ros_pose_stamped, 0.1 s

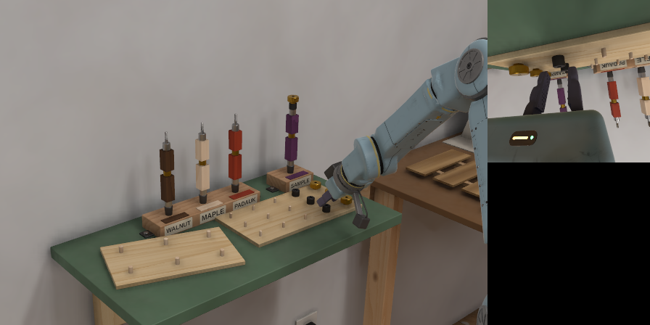R 647 -212 920, 66 0 -75, 0 100 0, 30. Base. Camera -317 831 1598, 70 -60 -39, -64 -77 1
pose: {position: {x: 0.6466, y: -0.2120, z: 0.9200}, orientation: {x: -0.002, y: 0.936, z: 0.000, w: 0.353}}
gripper: {position: 0.0301}
base: {forward: 0.0000, left: 0.0000, turn_left: 0.000}

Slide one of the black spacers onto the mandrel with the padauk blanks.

pose: {position: {x: 0.6464, y: -0.2130, z: 0.9075}, orientation: {x: -0.002, y: 0.936, z: -0.001, w: 0.353}}
base: {forward: 0.0000, left: -0.0001, turn_left: 0.000}
